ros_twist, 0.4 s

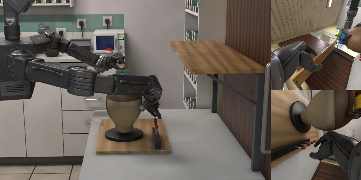R 601 -253 132, 55 15 -82, -26 96 -1, 12, tips 12 22 105, 13 57 106, 6 36 62, -9 34 55, -18 33 50. L 576 186 266, 52 -78 -35, 11 47 -87, 21, tips 12 -16 105, 12 -62 105, 6 -37 62, -8 -34 56, -18 -33 50. Camera 17 -1945 661, 27 93 -23, 96 -28 0

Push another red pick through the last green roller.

right_twist: {linear: {x: -0.001, y: -0.001, z: -0.010}, angular: {x: 0.01, y: 0.00, z: 0.00}}
right_gripper: {position: 0.013}
right_thumb: {thumb_x: 0.000, thumb_y: 0.000, thumb_z: 0.000}
right_index: {index_x: 0.000, index_y: 0.000, index_z: 0.000}
right_middle: {middle_x: 0.000, middle_y: 0.000, middle_z: 0.000}
right_ring: {ring_x: 0.000, ring_y: 0.000, ring_z: 0.000}
right_little: {little_x: 0.000, little_y: 0.000, little_z: 0.000}
left_twist: {linear: {x: 0.000, y: 0.000, z: 0.000}, angular: {x: 0.00, y: 0.00, z: 0.00}}
left_gripper: {position: 0.021}
left_thumb: {thumb_x: 0.000, thumb_y: 0.000, thumb_z: 0.000}
left_index: {index_x: 0.000, index_y: 0.000, index_z: 0.000}
left_middle: {middle_x: 0.000, middle_y: 0.000, middle_z: 0.000}
left_ring: {ring_x: 0.000, ring_y: 0.000, ring_z: 0.000}
left_little: {little_x: 0.000, little_y: 0.000, little_z: 0.000}
